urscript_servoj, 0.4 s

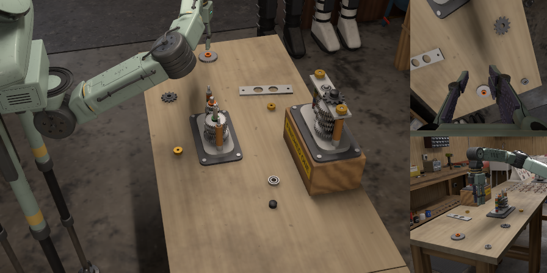R joints 9 113 -85 82 112 -98 14, 681 315 162, -1 0 -100, -88 48 0, 42. Torso joints 606. Base. Camera 459 -1108 1054, 11 73 -68, 98 -19 -4
servoj([0.1628, 1.9640, -1.4802, 1.4259, 1.9555, -1.7113, 0.2396])
rq_move(166)
set_torso([0.606])
set_base([0.000, 0.000, 0.0000])

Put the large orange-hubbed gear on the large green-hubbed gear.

servoj([-0.1412, 1.8842, -1.5993, 1.0801, 1.8614, -1.6917, 0.1896])
